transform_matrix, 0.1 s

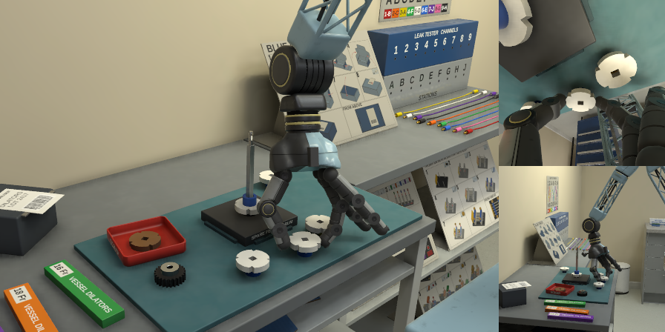R 495 33 43, -28 17 -95, -51 -86 0, 49, tips 0 -39 176, 30 118 163, 0 33 178, -30 122 159. Camera -60 639 505, 70 -60 -38, -65 -76 2
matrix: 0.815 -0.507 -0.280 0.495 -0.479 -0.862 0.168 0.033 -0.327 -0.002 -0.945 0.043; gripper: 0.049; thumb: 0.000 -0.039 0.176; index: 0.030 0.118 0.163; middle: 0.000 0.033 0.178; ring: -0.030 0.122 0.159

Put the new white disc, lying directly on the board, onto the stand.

matrix: 0.825 -0.489 -0.284 0.497 -0.461 -0.873 0.162 0.032 -0.327 -0.002 -0.945 0.072; gripper: 0.033; thumb: 0.000 -0.024 0.172; index: 0.030 0.113 0.167; middle: 0.000 0.009 0.170; ring: -0.030 0.115 0.165
